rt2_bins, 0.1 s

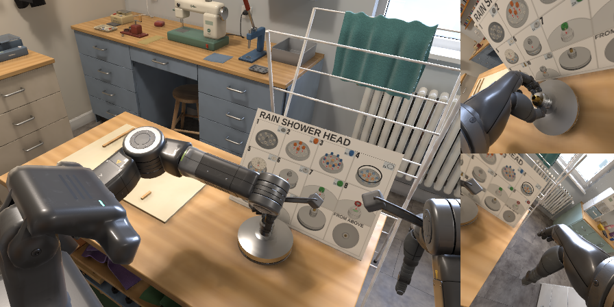R 557 -278 254, 0 0 -100, 97 24 0, 96, tips 15 -12 123, 21 106 124, 4 106 125, -13 107 122, -28 104 102. L 572 47 84, 0 0 -100, -75 -66 -1, 34, tips 15 -21 124, 24 -71 125, 7 -71 126, -10 -40 66, -21 -39 60. Base. Camera 61 -323 748, 57 58 -58, 73 -68 3

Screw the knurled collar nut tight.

0 128 128 128 128 128 128 0 128 128 128 128 128 128 128 128 128 128 128 128 128 128 128 129 128 128 128 128 96 166 128 127 127 128 125 128 129 130 128 128 128 128 128 128 128 128 128 128
